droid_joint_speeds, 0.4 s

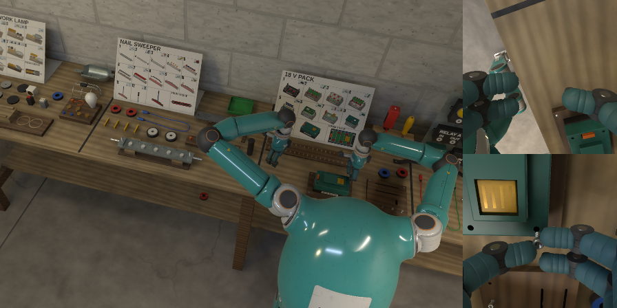R joints 103 45 -68 110 -87 94 -96, 414 -37 87, 0 1 -100, 100 6 0, 2, tips 0 -11 129, 12 9 131, -12 6 130. L joints 135 99 -99 132 -66 87 36, 343 282 173, 0 0 -100, 93 -37 0, 33, tips 0 26 129, 12 -24 131, -12 -24 131. Torso joints 437. Base. Camera -786 299 1485, 64 10 -76, 22 -97 6

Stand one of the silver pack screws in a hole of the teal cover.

[-0.01, -0.01, -0.01, 0.01, -0.02, -0.01, 0.01, 1.00, 0.000, 0.000, 0.000, 0.000, 0.000, 0.000, 0.000, 0.000, 0.000, 0.00, 0.00, 0.00, 0.00, 0.00, 0.00, 0.00, 0.73, 0.000, 0.000, 0.000, 0.000, 0.000, 0.000, 0.000, 0.000, 0.000, 0.000, 0.000, 0.000, 0.000]
